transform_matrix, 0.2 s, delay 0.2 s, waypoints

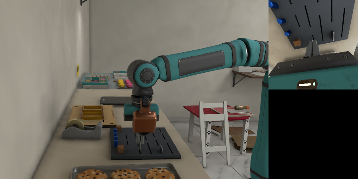R 603 -72 55, 0 0 -100, -94 35 0, 2. Base. Camera 999 682 404, -43 -88 -20, -90 43 3
matrix: -0.346 -0.938 0.002 0.603 -0.938 0.346 0.004 -0.072 -0.004 0.000 -1.000 0.055; gripper: 0.002
base: 0.000 0.000 0.000

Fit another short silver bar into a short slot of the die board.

matrix: -0.347 -0.938 0.002 0.617 -0.938 0.347 0.003 -0.134 -0.004 -0.001 -1.000 0.125; gripper: 0.000
